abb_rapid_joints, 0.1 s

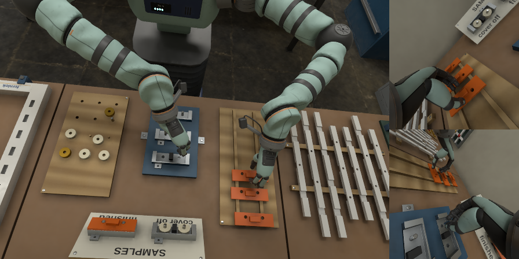R joints 119 35 -103 90 85 -45 73, 579 64 71, 4 4 -100, 82 57 6, 3, tips 13 31 105, 20 47 106, 6 46 105. L joints 84 72 -71 95 83 -68 72, 634 282 49, 0 -1 -100, -100 -3 0, 26, tips 12 -20 104, 20 -58 105, 5 -59 106. Torso joints 176. Camera 816 52 677, -44 8 -90, -5 99 11
T_ROB_R: MoveAbsJ [118.8,35.0,-103.0,89.8,85.3,-45.0,73.0], vmax, fine, tool0;
T_ROB_R: g_MoveTo 2.7;
T_ROB_R: Set_thumb [13.1,31.1,104.8];
T_ROB_R: Set_index [19.9,46.8,105.6];
T_ROB_R: Set_middle [5.7,46.0,105.2];
T_ROB_L: MoveAbsJ [84.1,71.9,-71.5,94.6,82.8,-68.0,71.7], vmax, fine, tool0;
T_ROB_L: g_MoveTo 25.9;
T_ROB_L: Set_thumb [12.1,-20.1,104.5];
T_ROB_L: Set_index [20.1,-58.5,105.2];
T_ROB_L: Set_middle [5.1,-58.8,105.6];
Set_torso [176.1];

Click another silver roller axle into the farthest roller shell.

T_ROB_R: MoveAbsJ [116.5,36.7,-102.9,94.4,69.0,-44.1,85.4], vmax, fine, tool0;
T_ROB_R: g_MoveTo 0.8;
T_ROB_R: Set_thumb [13.4,32.3,104.6];
T_ROB_R: Set_index [19.2,46.2,105.1];
T_ROB_R: Set_middle [5.8,45.7,105.1];
T_ROB_L: MoveAbsJ [84.2,71.8,-71.5,94.6,82.8,-68.1,71.8], vmax, fine, tool0;
T_ROB_L: g_MoveTo 26.3;
T_ROB_L: Set_thumb [12.2,-19.8,104.5];
T_ROB_L: Set_index [20.4,-58.8,105.2];
T_ROB_L: Set_middle [5.0,-58.9,105.5];
